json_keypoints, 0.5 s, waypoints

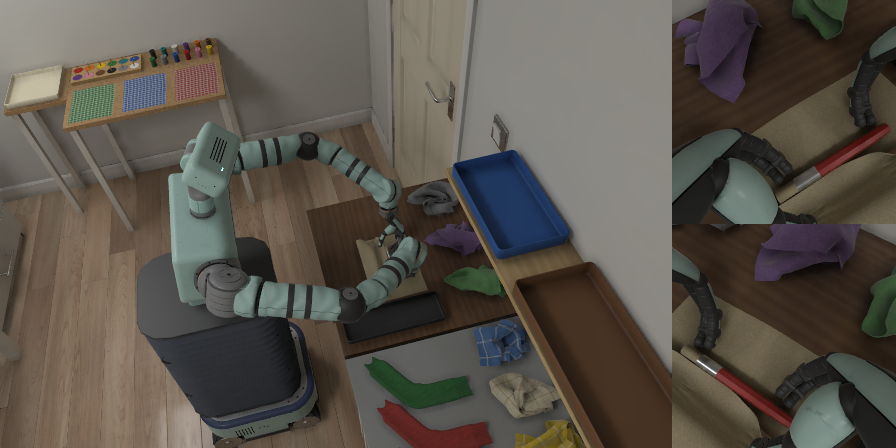R 573 -79 798, -58 34 -74, 78 0 -62, 42, tips 13 12 105, 18 67 105, 4 67 106. L 575 29 797, -58 -34 -75, -79 0 61, 42, tips 13 -12 104, 18 -67 105, 3 -67 105. Base. Camera 284 -1055 2262, 8 64 -76, 97 -22 -9
{"right": {"points": [643.4, -119.9, 885.9, 549.0, -79.0, 816.8, 597.9, -78.8, 778.2], "thumb": [13.2, 12.0, 104.6], "index": [17.8, 66.9, 105.2], "middle": [3.6, 66.8, 105.5]}, "left": {"points": [644.0, 69.7, 886.6, 550.3, 29.3, 816.2, 599.6, 29.1, 778.2], "thumb": [12.7, -11.9, 104.3], "index": [17.8, -66.8, 105.0], "middle": [3.5, -66.6, 105.3]}, "base": [0.0, 0.0, 0.000]}

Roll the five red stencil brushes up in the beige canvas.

{"right": {"points": [604.3, -120.1, 883.2, 510.2, -79.2, 813.6, 559.0, -79.1, 775.3], "thumb": [13.2, 12.1, 104.6], "index": [17.8, 66.7, 105.2], "middle": [3.6, 66.7, 105.5]}, "left": {"points": [604.3, 69.8, 883.3, 510.8, 29.4, 812.7, 559.9, 29.2, 774.9], "thumb": [12.6, -12.1, 104.3], "index": [17.8, -66.6, 105.0], "middle": [3.4, -66.5, 105.3]}}
